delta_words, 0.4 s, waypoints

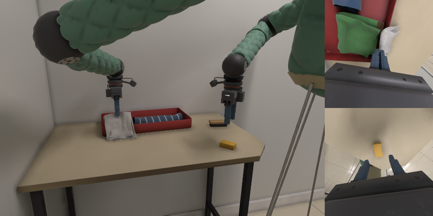R 268 293 858, 0 100 0, 54 0 84, 56. L -209 314 1003, 4 99 -15, 23 -15 -96, 3. Base. Camera 417, 0 28 96, 100 0 0

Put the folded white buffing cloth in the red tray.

R right 0 L left 12 down 14 away 61 tipaway 2 ccw 1 tipleft 1 close 3 B500500500
